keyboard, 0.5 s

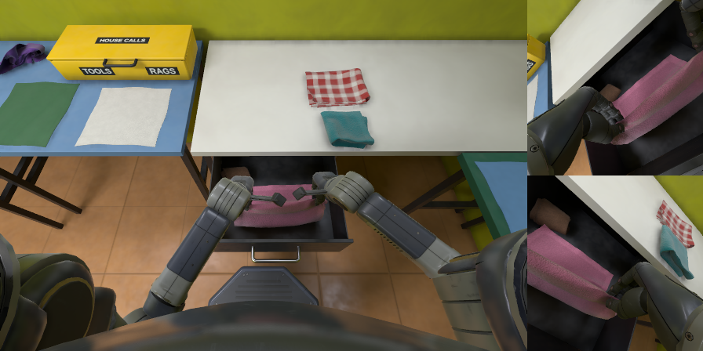R 163 681 280, 0 99 -16, -5 16 98, 2, tips 16 36 125, 21 53 126, 3 52 126, -13 47 122, -28 49 109. L -51 665 259, -1 99 -16, -5 -16 -99, 0, tips 16 -35 125, 22 -52 126, 5 -50 127, -13 -47 121, -27 -49 110. Base. Head 0 62. Camera 1445, 0 88 47, 100 0 0

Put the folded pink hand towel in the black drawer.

R> f22 w26 k4 x2 L> f27 w29 k4 x1
